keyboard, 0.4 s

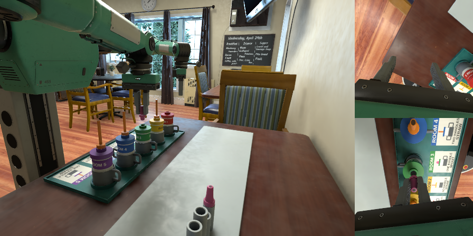R -114 167 643, 0 100 1, -98 0 21, 15. L 20 166 1040, 0 100 0, 0 0 -100, 72. Base. Camera 326, 1 28 96, 100 -2 0

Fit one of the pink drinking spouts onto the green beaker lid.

R> d2 f15 s1 x7
